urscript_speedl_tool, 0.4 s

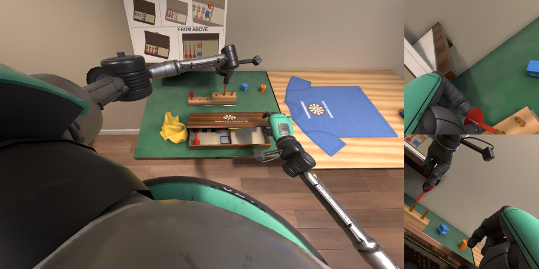R 249 482 336, -1 78 63, -1 -63 78, 16, tips 15 25 124, 15 68 125, 6 43 74, -10 40 66, -21 39 60. L 116 485 589, 3 100 6, 0 6 -100, 0, tips 14 -39 124, 16 -53 126, 6 -45 63, -10 -43 56, -22 -41 51. Base. Head 24 59. Camera 637, 0 86 50, 100 0 0

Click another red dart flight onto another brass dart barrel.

speedl(in_tool([0.000, 0.000, 0.000, 0.00, 0.00, 0.00]), a=5) # right
rq_move(218) # right
set_thumb([0.000, 0.000, 0.000]) # right
set_index([0.000, 0.000, 0.000]) # right
set_middle([0.000, 0.000, 0.000]) # right
set_ring([0.000, 0.000, 0.000]) # right
set_little([0.000, 0.000, 0.000]) # right
speedl(in_tool([0.001, 0.002, 0.022, 0.00, 0.00, 0.00]), a=5) # left
rq_move(255) # left
set_thumb([0.000, 0.000, 0.000]) # left
set_index([0.000, 0.000, 0.000]) # left
set_middle([0.000, 0.000, 0.000]) # left
set_ring([0.000, 0.000, 0.000]) # left
set_little([0.000, 0.000, 0.000]) # left
set_base([0.000, 0.000, 0.000])
set_head([0.00, 0.00])
